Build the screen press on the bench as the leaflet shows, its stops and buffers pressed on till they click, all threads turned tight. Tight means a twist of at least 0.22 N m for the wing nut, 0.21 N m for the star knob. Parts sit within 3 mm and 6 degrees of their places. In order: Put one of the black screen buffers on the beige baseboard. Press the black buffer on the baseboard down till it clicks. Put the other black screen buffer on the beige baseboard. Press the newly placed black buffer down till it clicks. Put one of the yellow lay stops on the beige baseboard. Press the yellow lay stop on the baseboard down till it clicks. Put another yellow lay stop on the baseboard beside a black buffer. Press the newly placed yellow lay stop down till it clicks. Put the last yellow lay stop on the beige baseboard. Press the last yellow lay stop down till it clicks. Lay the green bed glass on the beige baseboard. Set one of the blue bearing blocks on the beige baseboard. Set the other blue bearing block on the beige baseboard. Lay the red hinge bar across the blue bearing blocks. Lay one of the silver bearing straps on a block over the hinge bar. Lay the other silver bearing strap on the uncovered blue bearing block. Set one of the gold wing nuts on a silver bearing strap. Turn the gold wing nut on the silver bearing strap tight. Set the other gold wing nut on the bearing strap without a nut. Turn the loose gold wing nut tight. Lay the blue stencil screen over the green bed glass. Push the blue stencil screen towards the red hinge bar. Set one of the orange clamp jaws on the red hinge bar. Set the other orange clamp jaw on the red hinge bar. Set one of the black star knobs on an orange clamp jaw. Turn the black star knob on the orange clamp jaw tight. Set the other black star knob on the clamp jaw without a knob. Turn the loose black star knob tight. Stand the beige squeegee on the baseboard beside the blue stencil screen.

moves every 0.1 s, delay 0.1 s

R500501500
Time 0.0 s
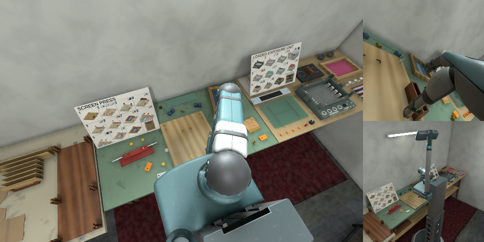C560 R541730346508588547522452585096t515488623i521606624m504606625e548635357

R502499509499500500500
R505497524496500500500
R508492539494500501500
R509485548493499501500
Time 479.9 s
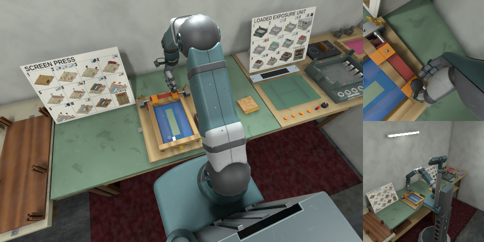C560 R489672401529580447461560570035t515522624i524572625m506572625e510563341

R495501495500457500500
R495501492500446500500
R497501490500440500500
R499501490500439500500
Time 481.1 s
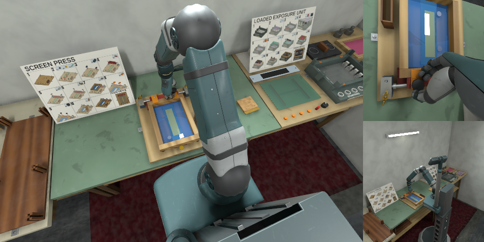C560 R490672397519580557475560424035t515522624i524572625m506572625e508553331

R504503502499468500500
R502502501500488500500
hold
R500501500500500500500
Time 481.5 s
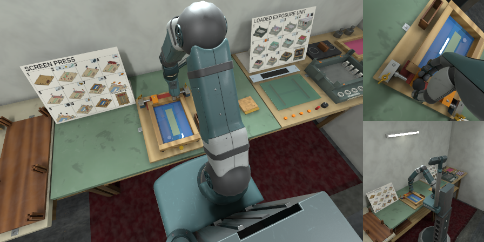C560 R491673398490580559513560421035t515522624i524572625m506572625e510552330

hold
hold
R499503499t500506500i500495500m500495500
R499504499t500511500i500489500m500489500
R500503500500501500500i500489500m500489500
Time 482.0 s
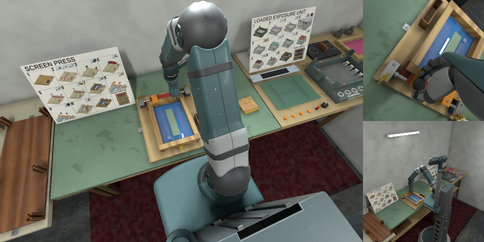C560 R491673398490580559513560421033t515523624i524571625m506571625e510552330

R500502500500504500500t500503500i499499500m500499500
R498501501500511500500t501505498i499500499m500499498
R497501501500520500500t501511496i499497498m500496497
R495501501500533500500t501511496i499495498
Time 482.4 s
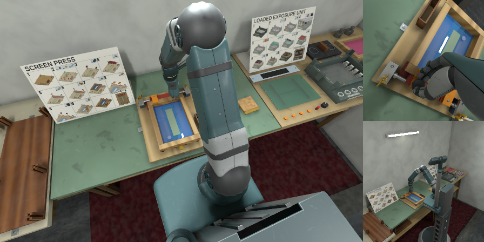C560 R490673397495580560507560420020t515531624i524565625m506566625e509552331

R493501502501545500500t501507498i499494499m500493498
R493501504500551500500t501501500i500498500m500496499
R493502505500552500500t500498501i500499500
R494502507500553500500
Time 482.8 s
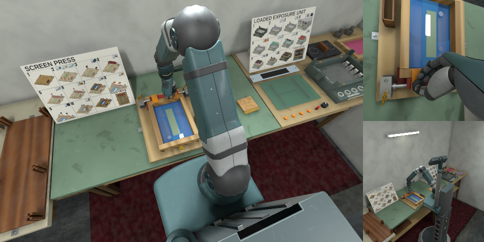C560 R489673397529580553462560430014t515535622i524563625m507565625e507555333

R496502508500554500500
R498501509500555500500t501500500
R500501509501556500500i499498500
R501501509501556500500
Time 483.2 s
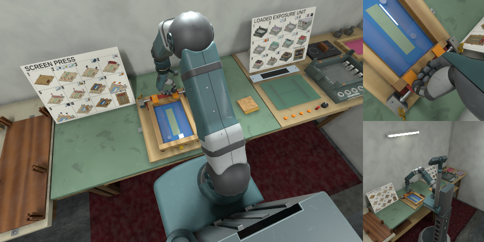C560 R488673399558580518424560476016t515534623i524564625m507565624e505559336

R503502509500557500500t500501500
R505502509500558500500
R507502508500558500500t500502500m500497500
R508501506501558500500
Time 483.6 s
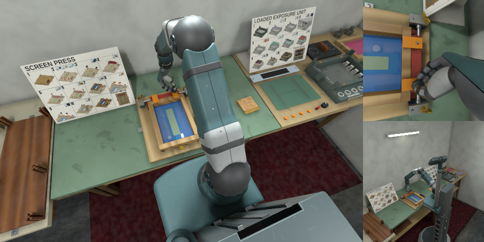C560 R488673400553580470431560539015t515534623i523563625m507564624e507563340

R510502503500558500500
R510502501500558500500
R511502500500558500500
R510502498500557500500
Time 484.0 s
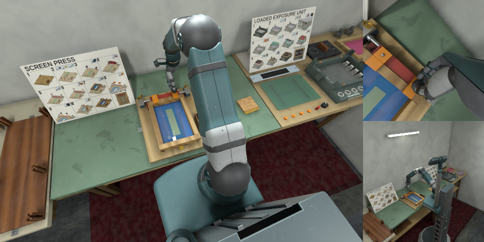C560 R489673401513580441482560578014t515534623i523563625m507564625e511563341

R510502495500557500500
R509502494500556500500
R507502492499555500500
R505502491499554500500
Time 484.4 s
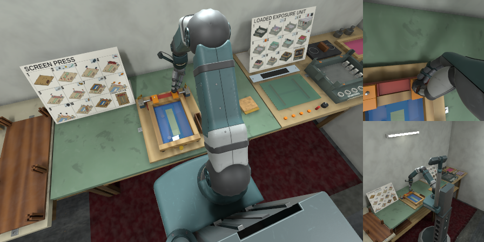C560 R491673401466580451545560567014t515534623i523563625m507565625e515559339

R504502490499550500500t501501500
R502502492499532500500
R500502496499513500500
hold
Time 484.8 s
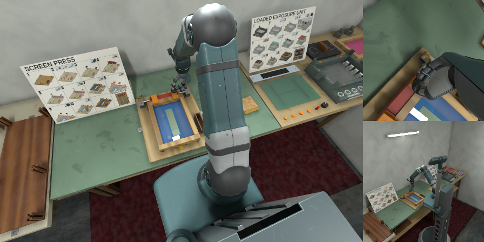C560 R492673400443580482576560525015t515534624i523563625m507565625e516555336

Rt501502499
hold
Rt500501500i500499500m500499500
Rt500499500i500501500m500501500
Rt500496500i500504500m500503500
Rt500494500i500506500m500505500
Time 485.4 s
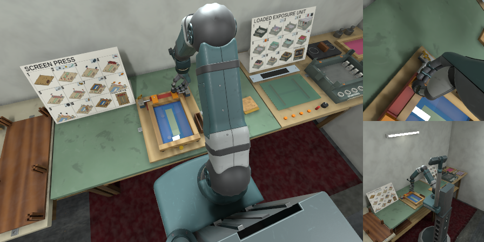C560 R492673400442580483576560523016t515534623i523563625m507566625e516555336

Rt500485501i500512500m500511500
R500501499t500488501m500508500
Ri500505501m499504500
hold
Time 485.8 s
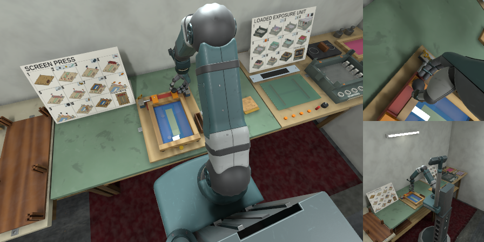C560 R492674400442580482576560523039t515521624i523575625m507575625e516555336

Ri500499500
Rm500499500
R500500500
R500498500
R500494500
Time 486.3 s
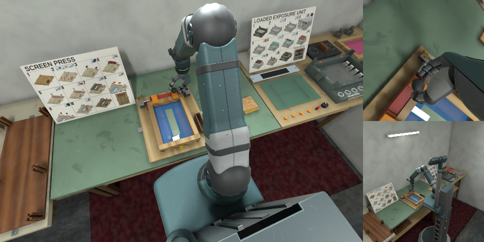C560 R492673400442580482576560523040t515519624i523574625m506574625e516555336

R500491500
R500494500
hold
R500501500
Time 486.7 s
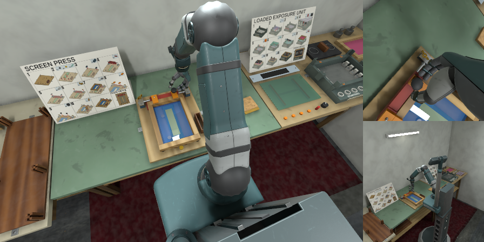C560 R492670400442580482576560523040t515519624i523574625m506574625e516553334

hold
R500499500501499500500
R500491501502493501500
R500482501505484501500
R499479501509471501500
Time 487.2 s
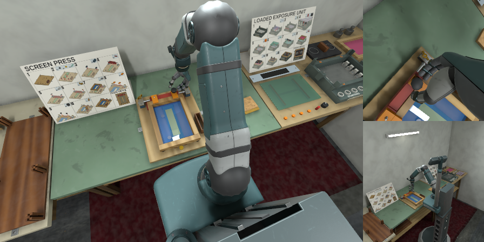C560 R492669400443580481575560527040t515519624i523574625m506574625e517552333

R497482501512460499500
R496487502514454497500
R496491501516453495500
R495495499516454493500
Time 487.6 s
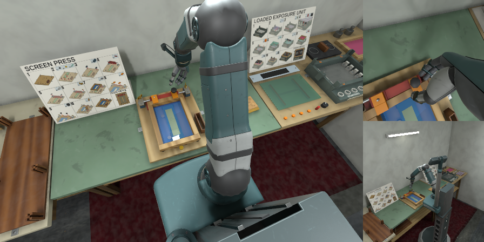C560 R492661400457585468550552569040t515519624i523574625m506574625e518547328

R495497498516454491500
R494500498517454489500
R494502497518456488500
R494505496518456486500
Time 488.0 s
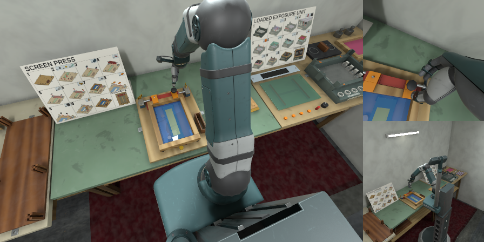C560 R491660400490595472497528596040t515519624i523574625m506574625e518544323

R495509495518457484500
R496514495518461484500
R496517495517466485500
R497520496512476489500
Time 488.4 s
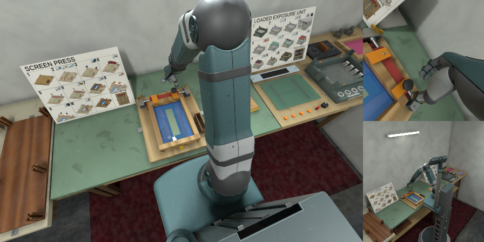C560 R490663399521598501445511583040t515519624i523574625m506574625e516543321

R498520498507486493500
R499514499503494497500
R500506499501498499500
hold
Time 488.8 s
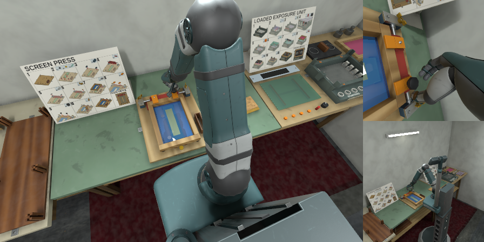C560 R490669399530593520428509568040t515519624i523574625m506574625e514545323

hold
R499509501
R499516501
R500514501
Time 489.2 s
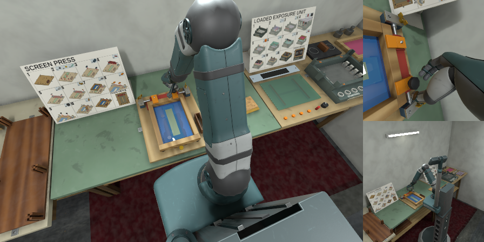C560 R490671399530593520427509568040t515519624i523574625m506574625e513546325

hold
hold
hold
Rt500505500i500496500m500495500
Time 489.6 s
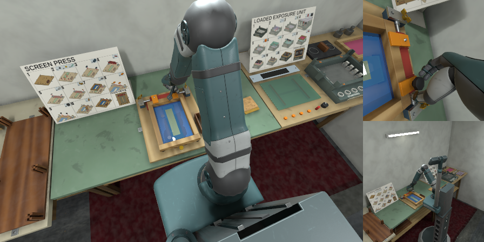C560 R490674399530593520428509568040t515519624i523574625m506574625e513548327

hold
Ri500496500m500495500
Rt500504500i500496500m500495500
Rt500504500i500496500m500495500
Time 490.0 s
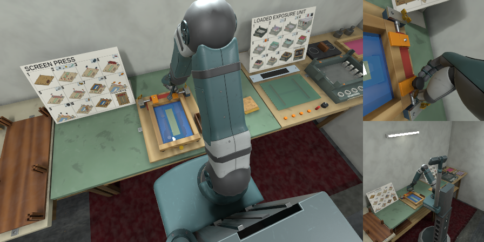C560 R490674399530593520428509568032t515523624i523570625m506570625e513548327

Rt500504500i500496500m500495500
Rt500501500i501500500m500499500
R500501500t501512497i500495498m500495497
Rt502523493i499489497m500490495
Rt503531488i498485495m499485493
Rt503530489m499486494
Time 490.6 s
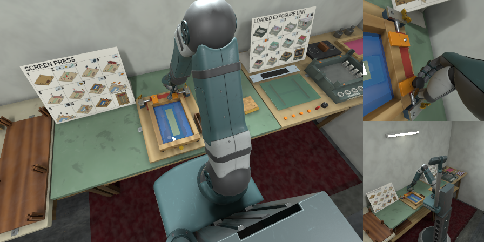C560 R490674399530593520428509568024t516527624i524567625m506565625e513548327

Ri498485496m499486494
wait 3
R500500501496508504500
R501500503492517509500
R502500503491523512500
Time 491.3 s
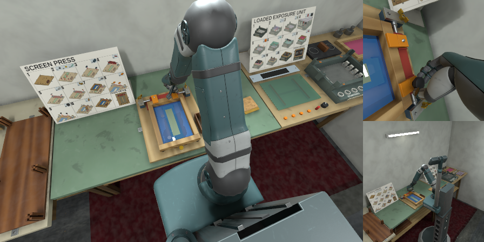C560 R490674399528595514432509573024t514527624i524566625m506565625e513548327

R502500503491524513500
R502500503493522511500
R502500502495517509500
R502500501497510505500t507531488m500487495
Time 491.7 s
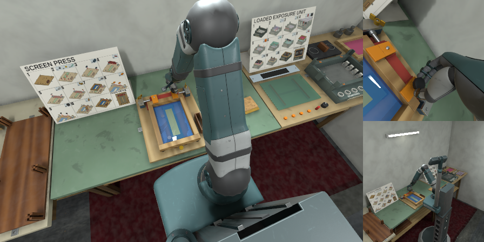C560 R490674399513599497456509590023t512527624i525565625m506564624e514548328

R501500501499504502500
hold
Rt508530488i497486495
R500501500499502501500
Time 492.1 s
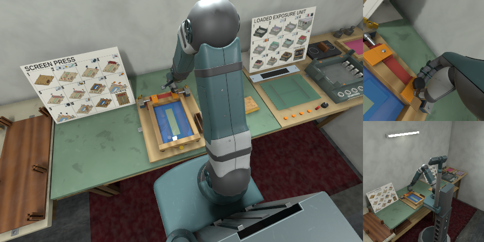C560 R490674399510599495461508592023t512527624i525566625m506564624e514548328

R501501501498509505500
R502500501497517509500
R503500501497522512500t509531488m500488496
R503501500497524514500
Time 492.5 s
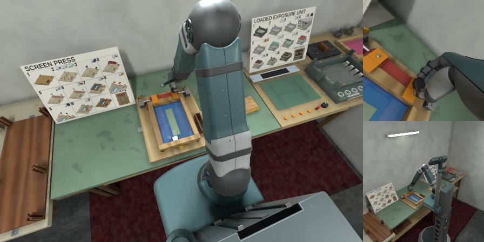C560 R490674400500600491475508597023t513527624i524566625m506564624e515548328

R503501500498521512500
R502501500499516509500
R501501500500509506500
hold
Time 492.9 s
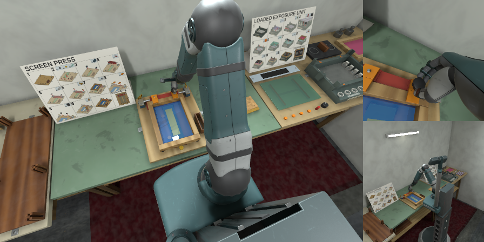C560 R491674399482598492500508600023t512527624i524565625m507564624e516548328

Rt511531488
hold
Rt509524492i497489496m499490497
Rt503508498i499496499m500497499
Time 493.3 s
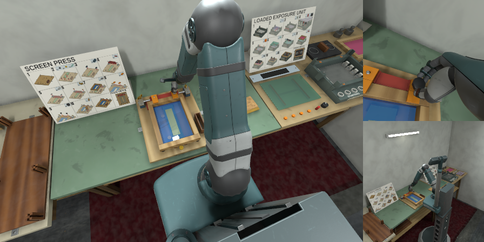C560 R491674399482598492501508600023t513527624i524566625m507564624e516548328

Rt500499500i500501500m500501500
Rt500497500i501503500m500503500
Rt500496500i500505500m500505500
Rt502494500i500507500m500508501
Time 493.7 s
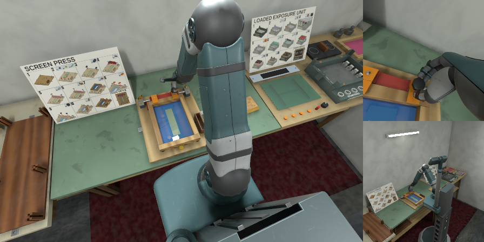C560 R491674400481598492501508600029t512524624i525568625m506567624e516548328

Rt502496500i499504500m500506501
Rt502499500m500503501
hold
hold
R500501500500498499500
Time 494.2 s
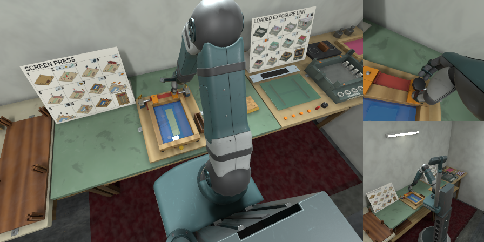C560 R491674400481598492501508600038t514520624i524573625m507573625e516548328

R498501500500489493500
R496501500501478487500
R495501499503468481500
R495501498506463479500
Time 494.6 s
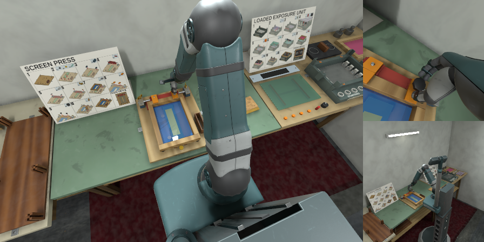C560 R490674399496599491481508598037t514520624i524573625m507573625e516548328

R496501498509462479500
R496501497511464481500
R497502496511471485500
R498502497509480489500
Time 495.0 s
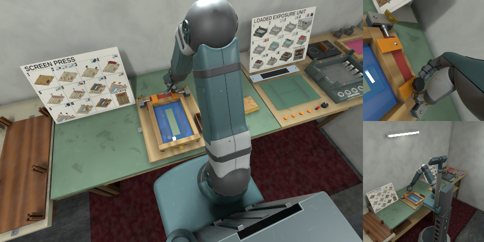C560 R490674399525596510437509577037t514520624i524573625m507573625e513548327

R499502498505489494500
hold
hold
Rt501505500i500496500m500495500
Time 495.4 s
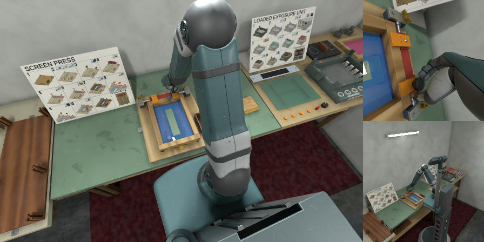C560 R490674399530593520427509568037t514520624i524573625m507573625e513548327

hold
Ri500496500m500495500
Rt500503500i500496500m500495500
Rt500498500i500496500m500495500
Rt500499500i500501500m500499499
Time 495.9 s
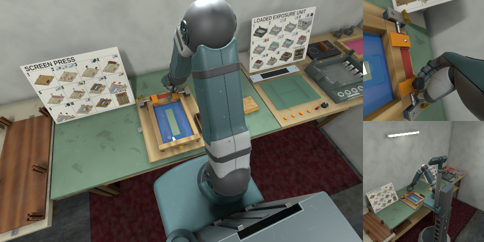C560 R490674399530593520427509568028t515524624i524568625m507567626e513548327

Rt501511498i499496499m500495498
Rt502524493i499490497m499490495
Ri499489497m499489495
Rt502521494m499488496
Ri498489497m500488496
Rt502521494
Rt502522493
R500500500500501501500t502524493i499489497m499488495
R501500501496508505500t502524492
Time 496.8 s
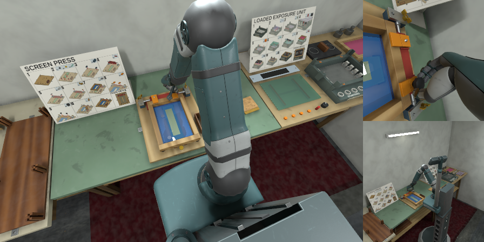C560 R489674399530593520427509568025t515526624i524566625m507565625e513548327

R502500502492516509500t502525492i498488497m499487495
R502500503490522512500t503526491m500486494
R503500503491524513500t505529490i498486496m500485494
R503500503493522511500
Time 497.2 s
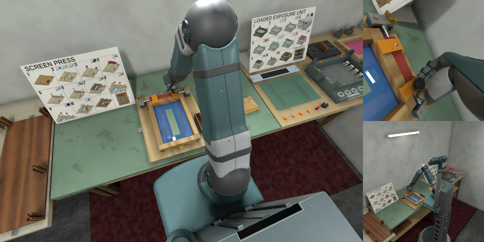C560 R489674399520598504444509583024t511526624i524565625m506565625e513548327

R503500502495517509500t509530489i498488496
R503500501497510505500t511530489
hold
Rt513530489
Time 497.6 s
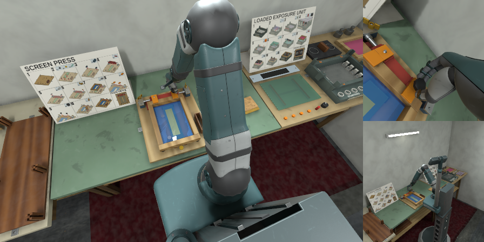C560 R489674399510599495461509592023t509526624i524564625m507565625e514548328

hold
hold
Rt514530489
R502500501
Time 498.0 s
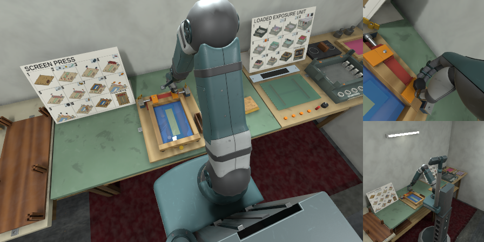C560 R490674399510599495461509592023t510526624i524564625m507565625e514548328

R503500501
hold
hold
R503500501498510505500t513531488i497487495
